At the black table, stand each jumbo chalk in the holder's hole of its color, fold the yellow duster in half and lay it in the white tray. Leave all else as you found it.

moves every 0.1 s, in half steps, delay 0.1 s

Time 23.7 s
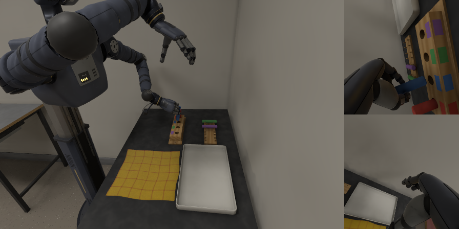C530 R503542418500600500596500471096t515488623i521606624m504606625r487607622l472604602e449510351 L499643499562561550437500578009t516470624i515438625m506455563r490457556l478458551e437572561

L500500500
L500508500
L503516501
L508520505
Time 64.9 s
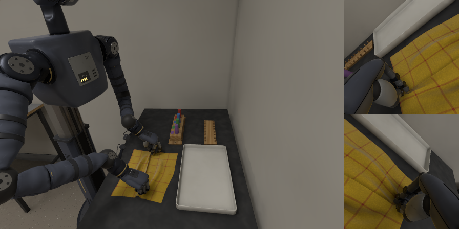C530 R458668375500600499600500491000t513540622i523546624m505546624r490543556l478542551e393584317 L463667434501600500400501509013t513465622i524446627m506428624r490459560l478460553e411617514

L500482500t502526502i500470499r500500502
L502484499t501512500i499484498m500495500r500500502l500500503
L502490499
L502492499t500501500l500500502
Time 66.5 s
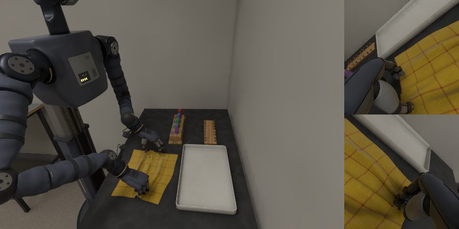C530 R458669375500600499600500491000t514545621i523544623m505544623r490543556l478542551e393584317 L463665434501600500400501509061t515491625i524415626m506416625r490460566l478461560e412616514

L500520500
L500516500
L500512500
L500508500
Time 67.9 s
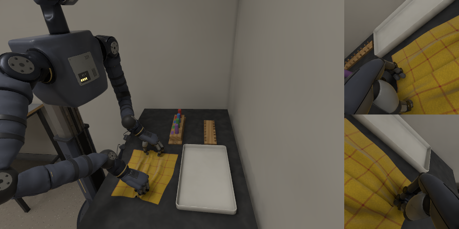C530 R458669375500600499600500491000t514545621i523544623m505544623r490543556l478542551e393584317 L463669434501600499400501509050t515485625i524424626m506418626r490460566l478461560e412616514

Lt500496500i500505500
Lt500496500i500506500
Lt500495500i500506500
Li500506500m500501500
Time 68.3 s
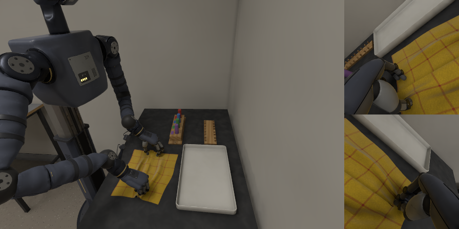C530 R458669375500600499600500491000t514545621i523544623m505544623r490543556l478542551e393584317 L463669434501600499400501509044t515483625i524431626m506417625r490460566l478461560e412616514

Lt500494500i500506500
Li500506500m500501500
Lt500494500i500506500
Lt500493500i500506500m500501500
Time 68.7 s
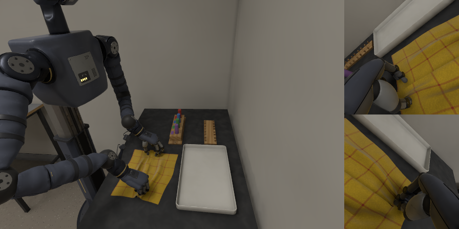C530 R458669375500600499600500491000t514545621i523544623m505544623r490543556l478542551e393584317 L463669434501600499400501509038t515480625i524438626m506417625r490460566l478461560e412616514

Lt500492499i500506500
Lt500496499i500506500
Li500507500
Li500508499
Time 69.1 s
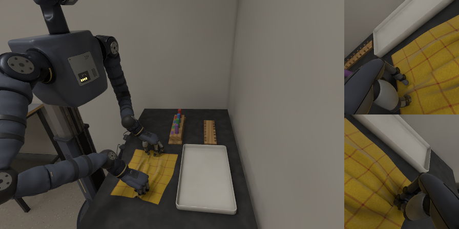C530 R458669375500600499600500491000t514545621i523544623m505544623r490543556l478542551e393584317 L463669434501600499400501509030t515475625i524444626m506418625r490460566l478461560e412616514

Li500508498m500499500
Lt501496499i499505498m500502499l501500499
Lt501492498i498504498m500504499r500500498l501500497
Lt501493499r500500497
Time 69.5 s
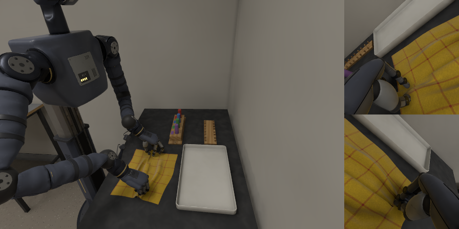C530 R458669375500600499600500491000t514545621i523544623m505544623r490543556l478542551e393584317 L463669434501600499400501509024t515474624i524452625m506418625r490460566l479461559e412616514

Lr500500497
Lm500503500r500500497l500500497
Lt500497500i500501500m500503500r500500497
Lm500503500r500500497
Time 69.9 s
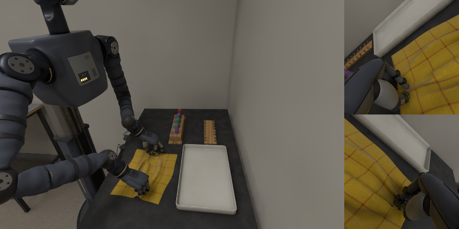C530 R458669375500600499600500491000t514545621i523544623m505544623r490543556l478542551e393584317 L463669434501600500400501509018t516469623i523452624m506421625r490460561l479461555e412616514

Li500502500m500503500r500499497l500499498
Lt500496499m500504500
Li500503499
Lt500496499r499499499l500499499
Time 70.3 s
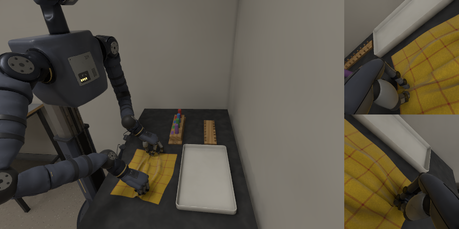C530 R458669375500600499600500491000t514545621i523544623m505544623r490543556l478542551e393584317 L463669434501600500400501509015t515468623i523454624m506423625r490459559l479460553e412616514

Lt500496499m500503500
Li499502499r500499499l500499499
Lm500503500r500499499
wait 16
L500500500t500494499i499504499m500504500
Lt501485495i497508497m500508498r500500501l501500501
Lt503476490i495512494m500512496r500499500
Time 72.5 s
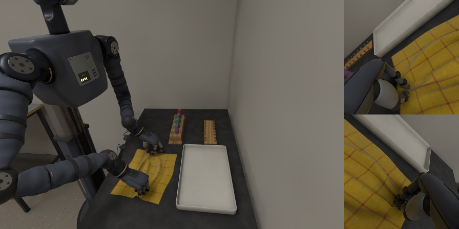C530 R458669375500600499600500491000t514545621i523544623m505544623r490543556l478542551e393584317 L463669434501600500400501509011t515466623i524454624m506427625r490458558l478459552e412616514

Lt503475490m500511496r500499499l500500499
Lm500507498
hold
Rt504516493m500491495 Lt506483493m499503500r500500499
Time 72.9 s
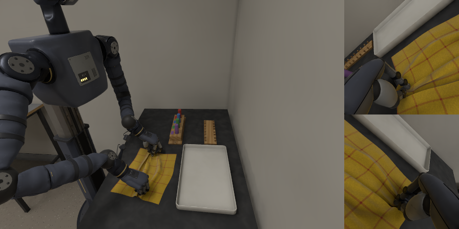C530 R458669375500600499600500491000t514545621i523544623m505544623r490543556l478542551e393584317 L463669434501600500400501509000t512456620i525454624m506437621r490457557l478459551e412616513

R502498499t503511495i498495497m500496497
R500494500t502491502i502513503m501515503r500498503l500499501 Lm500504499
R503488501t501471504i502532503m501530504r500499505l500499504 Lt506484493
R502484499t501464504i501533502m501533503r500498508l501498507 Lm500504499
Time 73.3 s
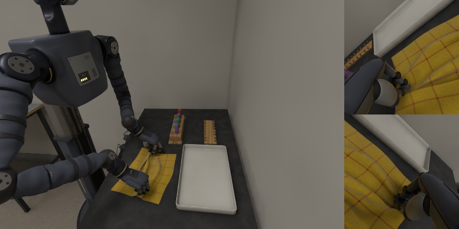C530 R458668375500600499600500491000t515544620i524551625m505551624r490542558l478541552e393584317 L463669434501600500400501509000t512454620i525454624m506437622r490457556l478459551e412616513

R500482500i500522500m501522500
R498484501t500487500i499514499m501514499r500499505e505488492 Lm500505499
R500488500i499507499r500500502l500500502
R502492499
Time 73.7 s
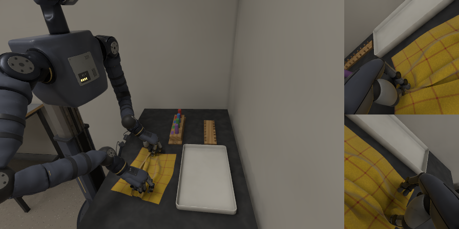C530 R458664375501600499600499491058t515510624i524583626m507583626r490540566l479540559e393582316 L463669434501600500400501509000t512454620i525454624m506438622r490457556l478459551e412616513

Lt506484493
hold
hold
Rl500499500 Lm499505498
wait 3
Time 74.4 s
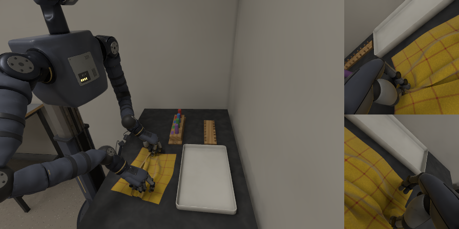C530 R458664375500600499600500491060t515509624i524584625m507584626r490540566l478539559e393582316 L463669434501600500400501509000t512453620i525454624m506438623r490457556l478459551e412616513

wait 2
R501506502
R500512500
R500518500
R500518500
R500516500
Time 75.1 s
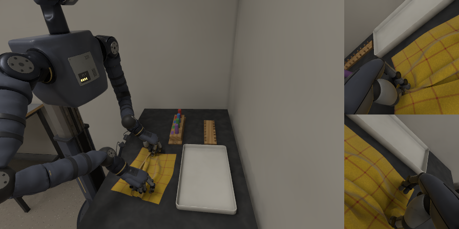C530 R458667375500600499600500491060t515509624i524584625m507584626r490540566l478539559e393583317 L463669434501600500400501509000t512453620i525454624m506438623r490457556l478459551e412616513

R500512500
R500510500
hold
hold
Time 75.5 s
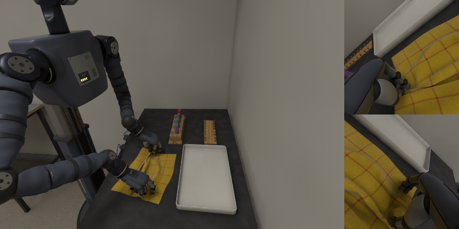C530 R458669375500600499600500491060t515509624i524584625m507584626r490540566l478539559e393584317 L463669434501600499400501509000t512453620i525454624m506438623r490457556l478459551e412616513

R500504500t500502500i500498500m500497500
Rt500505500i500495500m500495500
Rm500495500
Ri500495500m500494500
Rt500505500i500495500m500494500
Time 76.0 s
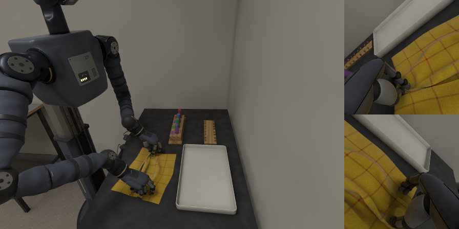C530 R458669375500600499600500491055t515510624i524580626m507580626r490540566l478539559e393584317 L463669434501600499400501509000t512453620i525454624m506438623r490457556l478459551e412616513

Ri500495500m500494500
Rt501500500i500495500m500494500
Ri500495500m500494500
Ri500495500m500494499
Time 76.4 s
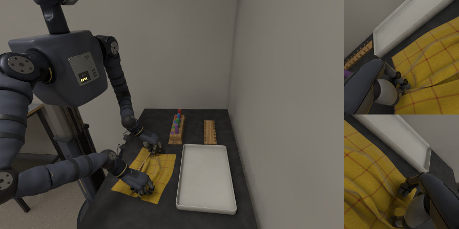C530 R458669375500600499600500491048t515511624i524574626m507573626r490540566l478539559e393584317 L463669434501600499400501509000t512453620i525454624m506438623r490457556l478459551e412616513

Ri500495500m500494499
Ri500494500m500494500
Ri500494500m500495500
Ri500494500m500495500
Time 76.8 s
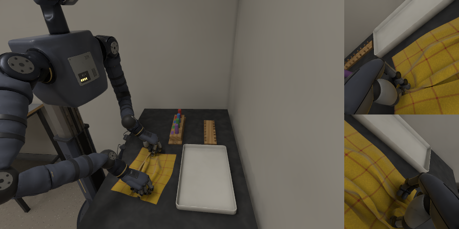C530 R458669375500600499600500491041t515510624i524567626m507566625r490540566l478539559e393584317 L463669434501600499400501509000t512453620i525454624m506438623r490457556l478459551e412616513

Ri500494500m500494500
Ri500494500m500495500
Ri500494500m500495500
Ri500493500m500494500
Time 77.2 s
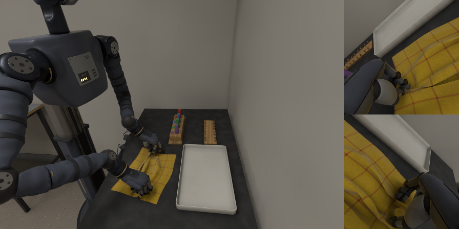C530 R459669375500600499600500491035t515510624i524561626m507560625r490540566l478539559e393584317 L463669434501600499400501509000t512453620i525454624m506438623r490457556l478459551e412616513

Rt500501500i500492499m500495500
Ri500491499m500494500
Ri499491499m500494500
Ri499492499m500494500
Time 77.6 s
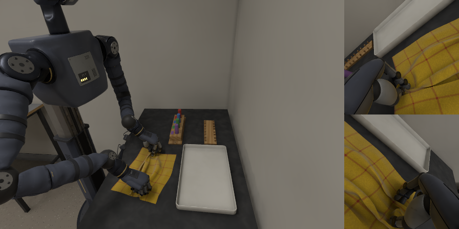C530 R459669375501600499600499490027t515510624i525553627m507552626r490540566l478539559e393584317 L463669434501600499400501509000t512453620i525454624m506438623r490457556l478459551e412616513

Rt500506500i499495498m499498499
Rt500512499i499496498m499497498r500500499
Rt500514499i499497499m499497498r500500497l501500497
Rm500497499
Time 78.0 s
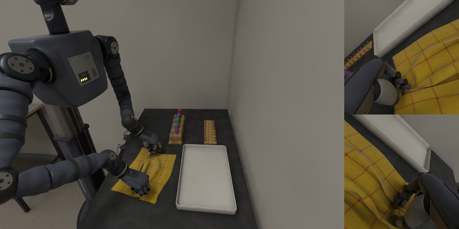C530 R458669375500600499600500491016t515517624i523547624m506548624r490540565l478539559e393584317 L463669434501600499400501509000t512453620i525454624m506438623r490457556l478459551e412616513

Rt500508499i499497499m500497499r500500497
Rt501506500m500496500r500500497l501501497
Rt500505500
Rt500504500i500499500r500500497
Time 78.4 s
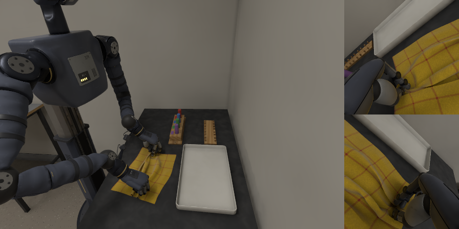C530 R458669375500600499600500491005t515525624i522544623m506544624r490540561l479539555e393584317 L463669434501600499400501509000t512453620i525454624m506438623r490457556l478459551e412616513

Rt500506499l500501498
Rr500501498
Rt501506499
Rt501511498i499497499m499497498r499501499
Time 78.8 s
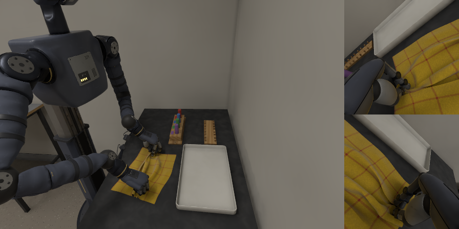C530 R458669375500600499600500491002t515527624i523544624m506544624r491541559l479541553e393584317 L463669434501600499400501509000t512453620i525454624m506438623r490457556l478459551e412616513

R500500500t502520494i497493496m499493495r499501499
Rt502525491i496490495m499490493l500501499
R500500500t502524491m499490493r500501498
Rl500501499
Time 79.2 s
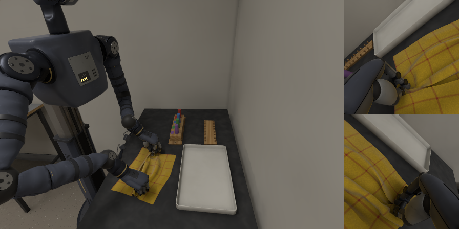C530 R458669375500600499600500491000t516530623i523544623m506544624r490542557l478541552e393584317 L463669434501600499400501509000t512453620i525454624m506438623r490457556l478459551e412616513

Rt502524491r500501498
Rt502525491r500501499l500500499
R503500501 L498502501t506488495i495508496m500502499
R509500499 L497504502t503512505i500488503m500487503r500502502l501501502
R516498499 L497504502t503541507i501457504m501470504r500502506l501502506
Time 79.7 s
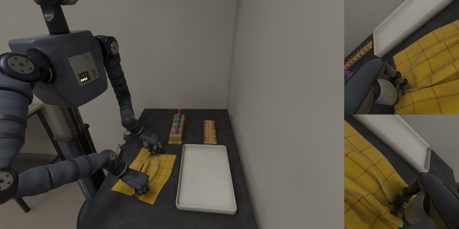C530 R459669375500600499600500491000t516530623i524544623m506544624r490543556l478542551e393584317 L463669434501600499400501509001t511456622i524450625m506431624r490459557l478459552e412616514

R522498497 L497504502t504554504i500447501m500464503l500502505
R525498498 L497504502t503549497i501448497m500470499l500501503
R529498498 Lt502537492i496458491m500484498r500500502l500500502
R529500498 L498504501t501524492i496480493m500490498r500500502
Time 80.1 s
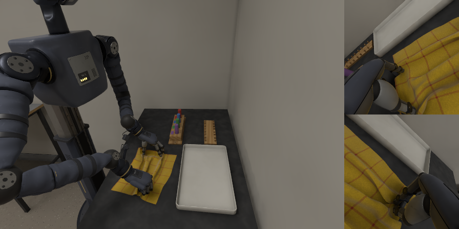C530 R464668375500600499600500491000t516530623i524544623m506544624r490543556l478542551e396584318 L462669434501600499400501509096t516510624i524397625m506399625r490459562l478461557e411616514

R525502498 L496502501t501515494i499497499m500493499r500500502
R519502497 L496502501t500498501i501505502m500499500r500500503l501500502
R515502497 L497500499t499481506i501511504m500509501r500500501l501500501
R511504498t501521493i497494497m499493495 L497500499t499470508i500513504m500515501r500500498l500499498
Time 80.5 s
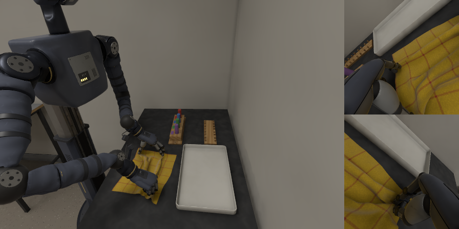C530 R468669374500600499600500491000t516530623i524544623m506544624r490543556l478542551e399585319 L461669434501600500400501509096t516511623i523396625m506399625r490459565l479461559e410616514

Rt500506498i501508502m500510501r500499503l500500502 L496500501t500466506i500515504m500518501l501500497
Rt499487501i501531504m501531503r500499504l501498507 L496502501t500478503i500511502m500513500r500500497l501500497
Rt498477501i501538502m501535502r500498508l501498505 L498504501t500490501i500504500m500505500r500500497l501499498
Rt499475501i499533500m500526500l500499503 L498506501t500498500i500500499l500500498
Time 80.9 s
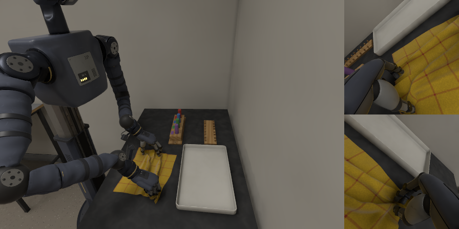C530 R469669374500600499600499491030t515521624i525564626m506568626r490541561l479540556e399585319 L460668434500600499400500509069t515495627i523408627m506413625r490459562l479460556e410616514

Rt499487500i497529497m500522498r500499505l500500502 Lt501501499i500498499m500498500r500500497l500500498
R504502499t500496500i496519496m500516498 L498504501t501503499i500498499m500498500l500500498
Ri497514496m500513498 L497504502t501504499i500498499m500498500r500499498
Ri499506498m500503500r500500501l500500501 L496504501r499499500l500499500
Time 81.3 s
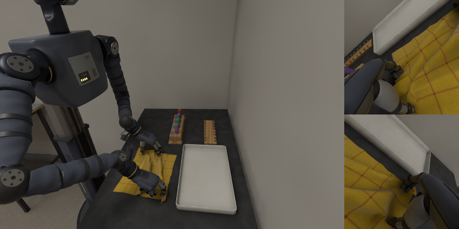C530 R469669374500600499600500491070t515508624i521594623m506591624r490540566l478540558e399585319 L460669434500600499400500509072t515496626i523406626m506411625r490459559l479460553e409616514

Ri501501500m500498501l500500501 L494504502t500504499r500499502l500500502
Rt500503500i502496502m500500501 L494504502r500500503
Rt500509500i502489503m500496501r500500499 L494504502t500504499r500500503l500501503
R501502502t501517499i501485502m500493500r500500497l501500498 L494504502
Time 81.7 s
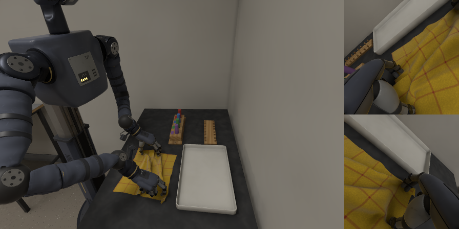C530 R469669374500600499600500491067t515509624i523591624m506590625r490540566l478540559e399585319 L459669434501600499400501509077t515498625i523405626m506409625r490459561l478460555e409616514

Rt501524497i500484501m500489499 L494502502r500500502
Rt501518497r500500497l501501497 L494502502l501500501
Rt501509499i500493500m500494500r500500497 L496502501r500501502l501500501
R502500499t500500501i500495500m500496501r500500497l500500498 L496502501
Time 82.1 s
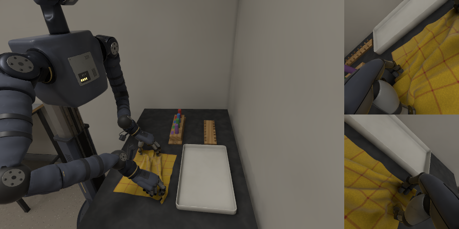C530 R470669374500600499600500491033t516530622i523575625m506579624r490540562l479541556e399585320 L458669434501600500400501509079t515500625i523405626m506408625r490460564l479460557e408616515

R500500500t499485502i501503500m500500501r500500502l500500502 L493502500l500500501
Rt499479502i501512501m500507501e506496498 L493502500
Rt499481501i501515500r500499503l500500503 L494502502t500501500
Rt500485500i500508500r500500502 L494502502
